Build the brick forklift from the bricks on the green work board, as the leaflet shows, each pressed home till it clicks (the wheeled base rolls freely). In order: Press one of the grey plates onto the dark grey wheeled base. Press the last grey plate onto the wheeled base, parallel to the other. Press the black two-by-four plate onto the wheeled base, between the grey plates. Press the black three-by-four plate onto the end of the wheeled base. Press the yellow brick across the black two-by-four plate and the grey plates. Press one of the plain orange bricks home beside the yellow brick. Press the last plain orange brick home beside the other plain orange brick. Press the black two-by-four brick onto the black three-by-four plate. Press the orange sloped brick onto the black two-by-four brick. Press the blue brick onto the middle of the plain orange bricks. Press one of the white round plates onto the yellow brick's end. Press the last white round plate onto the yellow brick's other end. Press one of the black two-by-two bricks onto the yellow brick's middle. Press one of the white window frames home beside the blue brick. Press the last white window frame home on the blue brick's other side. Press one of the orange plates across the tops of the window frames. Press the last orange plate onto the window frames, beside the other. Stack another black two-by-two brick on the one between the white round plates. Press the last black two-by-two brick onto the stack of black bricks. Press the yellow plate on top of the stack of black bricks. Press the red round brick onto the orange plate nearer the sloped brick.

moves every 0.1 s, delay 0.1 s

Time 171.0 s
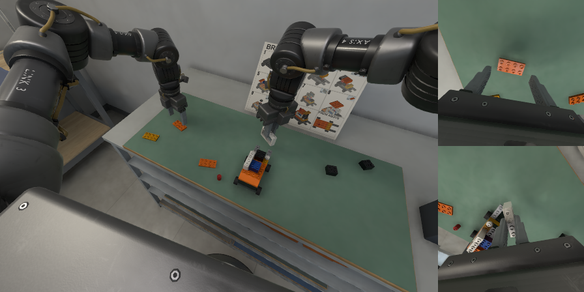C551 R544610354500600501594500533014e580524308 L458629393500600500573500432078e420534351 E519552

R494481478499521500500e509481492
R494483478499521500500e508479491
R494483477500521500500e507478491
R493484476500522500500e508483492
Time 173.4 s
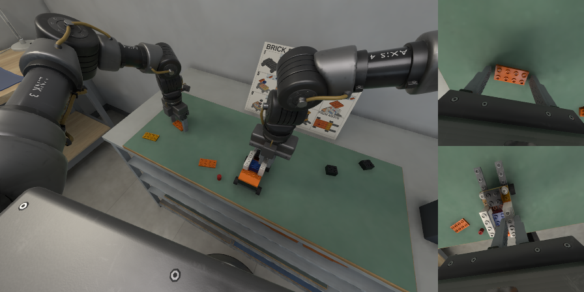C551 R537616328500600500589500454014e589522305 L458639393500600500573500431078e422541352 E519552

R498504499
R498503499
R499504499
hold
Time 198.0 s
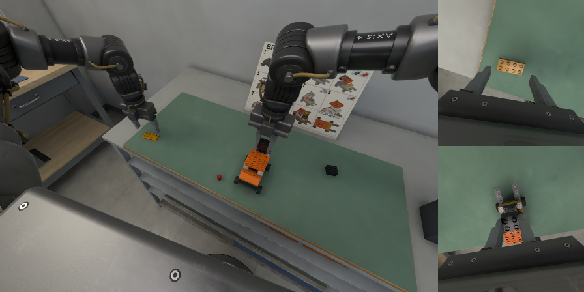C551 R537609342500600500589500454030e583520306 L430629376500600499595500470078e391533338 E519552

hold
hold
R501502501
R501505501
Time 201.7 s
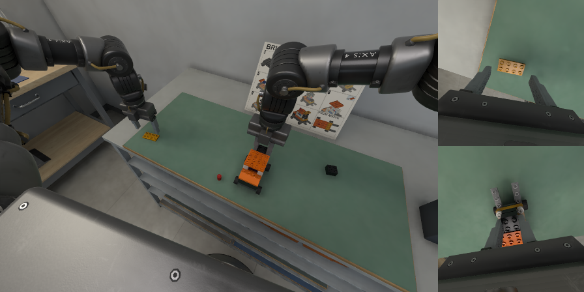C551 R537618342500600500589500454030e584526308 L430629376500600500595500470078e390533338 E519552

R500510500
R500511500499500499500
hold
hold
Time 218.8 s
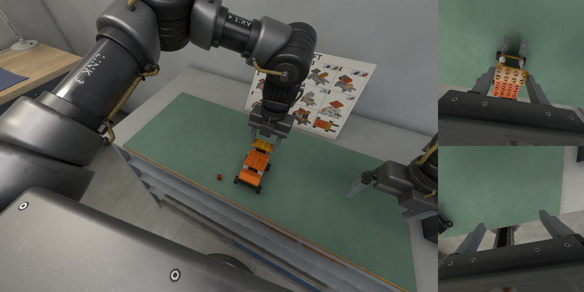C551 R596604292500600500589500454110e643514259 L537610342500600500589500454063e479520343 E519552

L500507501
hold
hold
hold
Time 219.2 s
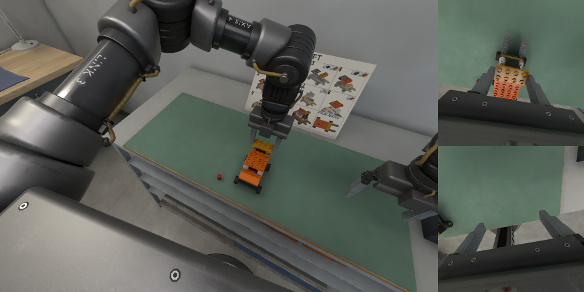C551 R596604292500600500589500454110e643514260 L537611342500600500589500454063e479521343 E519552

L500504501
L500501501
L500500501
L499500500500500500510
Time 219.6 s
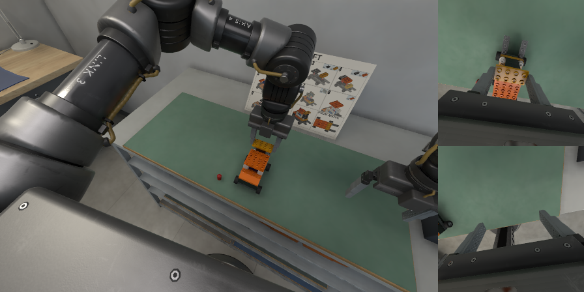C551 R596604292500600500589500454110e643514259 L537610342500600500589500454063e479520343 E519552

L499500500500500500508
hold
hold
hold
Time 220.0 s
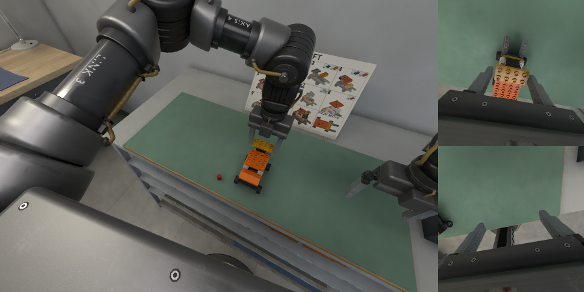C551 R596604292500600500589500454110e643514259 L537610342500600500589500454071e479520343 E519552

hold
L500491500
L498482499500500500460e497485496
L490469496500500500460e488476496
L480465491500500500473e478467495
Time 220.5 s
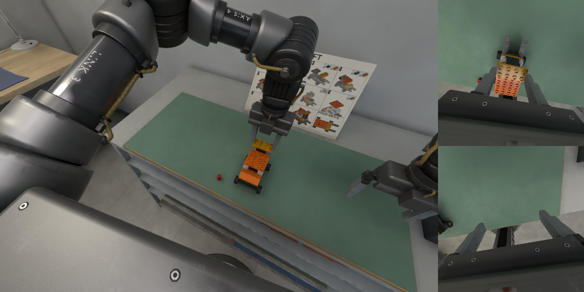C551 R596605291500600500589500454110e643514259 L536605341500600500589500454042e477516341 E519552

L464476485e466470499
L451494481e459482505
L445513479
L448525480
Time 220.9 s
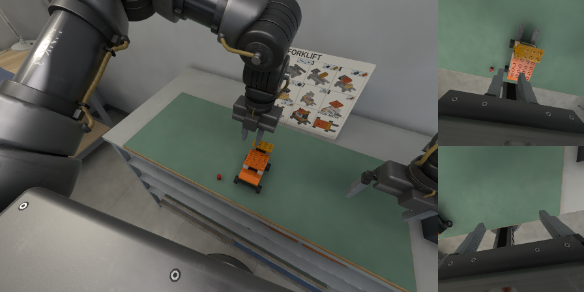C551 R596604292500600500589500454110e643514259 L520600335500600501589500454030e463508343 E519552

L454537482
L462544485
L472548488
L481548492
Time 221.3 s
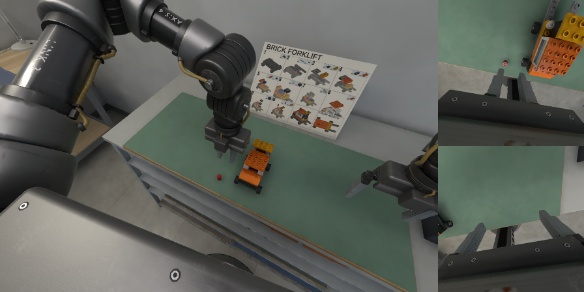C551 R596604292500600500589500454110e643514259 L505616329500600500589500454030e454519349 E519552

L490540496
L495529498
L499515499
L500505500
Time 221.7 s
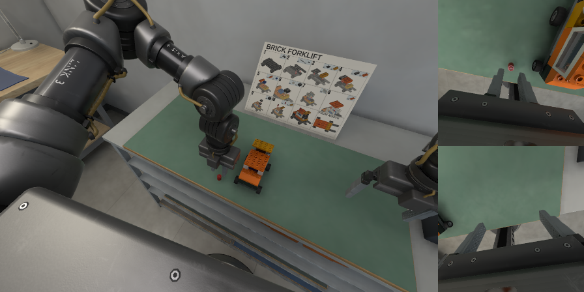C551 R596605291500600500589500454110e643514259 L502628327500600500589500454030e454529352 E519552

hold
hold
hold
L500510500
L500519499
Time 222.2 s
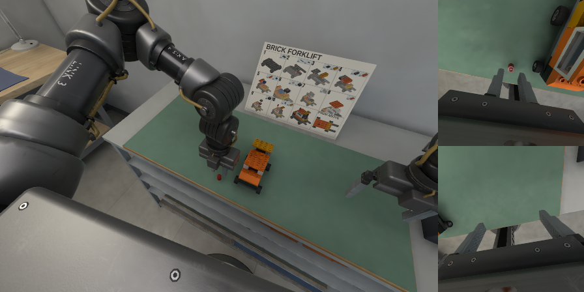C551 R596605291500600500589500454110e643514259 L502628328500600500589500454030e454530352 E519552

L500525499
L500523500500499500500
L500515500
hold
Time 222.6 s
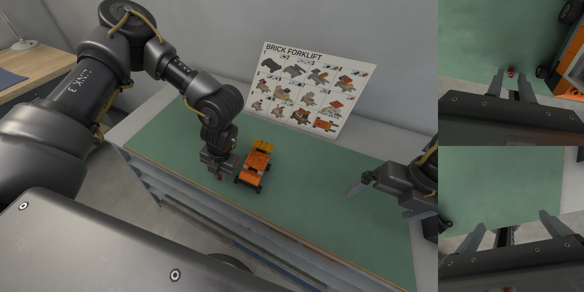C551 R596605291500600500589500454110e643514259 L502637327500600500589500454030e456537353 E519552

L500501500
hold
hold
L500500500500500500470
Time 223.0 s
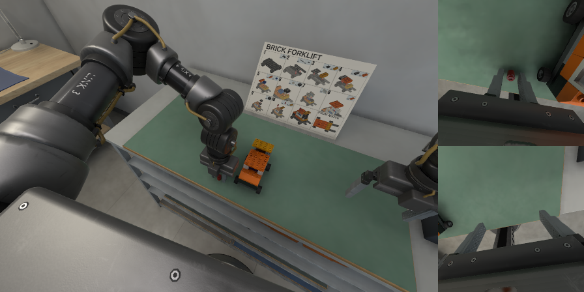C551 R596605292500600500589500454110e643514259 L502638328500600500589500454030e456538353 E519552

hold
hold
hold
hold
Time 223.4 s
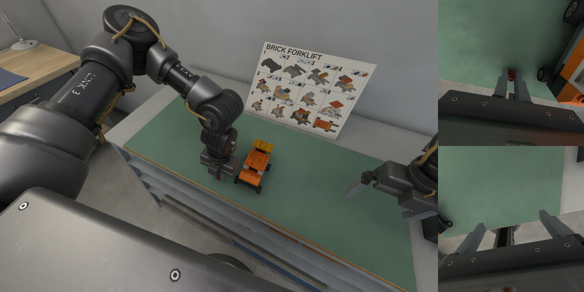C551 R596605291500600500589500454110e643514259 L502638327500600500589500454014e456538353 E519552

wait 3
L500492500
L500484500
L501471500
L502461499
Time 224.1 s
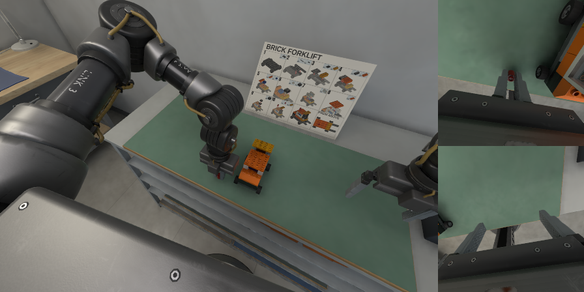C551 R596605291500600500589500454110e643514259 L502633327500600500589500454014e455533352 E519552

L505452499
L508448499
L515447498
L522450498e510460484
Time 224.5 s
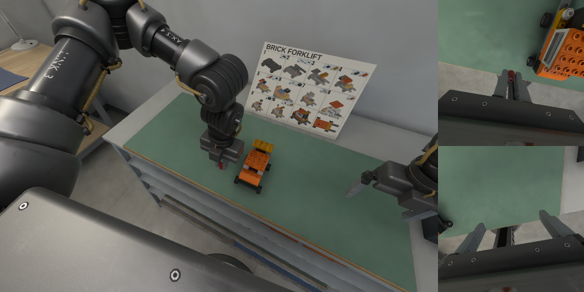C551 R596605292500600500589500454110e643514259 L506611327500600500589500454014e454519349 E519552

L535462496
L544477495
L548491495
L546499496
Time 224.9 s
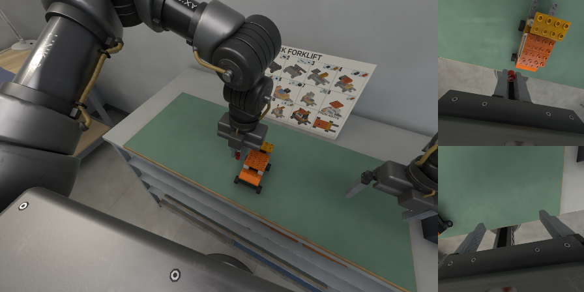C551 R596605292500600500589500454110e643514259 L520603326500600500589500454014e466511343 E519552

L535505496
L522508497
L510506499
hold
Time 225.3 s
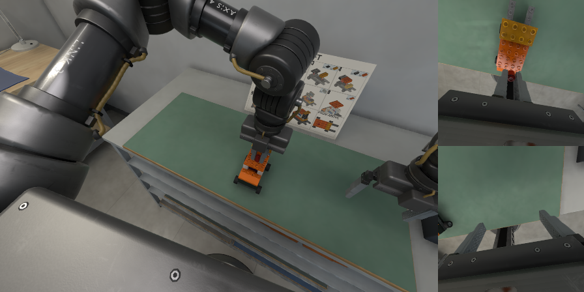C551 R596605292500600500589500454110e643514259 L530605325500600500589500454014e475513341 E519552

hold
hold
hold
L501507500
L501513500
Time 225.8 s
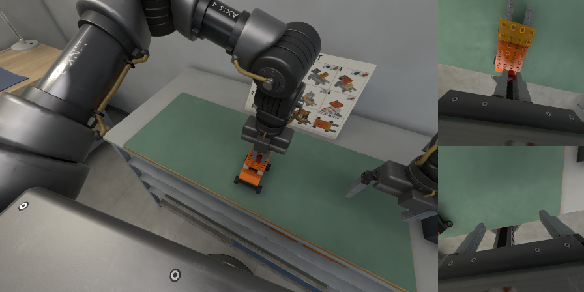C551 R596605292500600500589500454110e643514259 L530605325500600500589500454014e475514341 E519552

L501516500500501500500
L500513501
L499511500
L499508500
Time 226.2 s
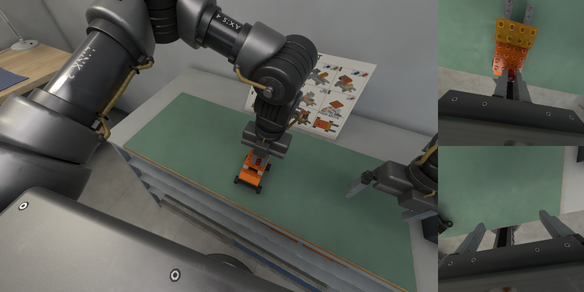C551 R596605291500600500589500454110e643514259 L531611325500600500589500454014e477518342 E519552

hold
L500501500
hold
hold
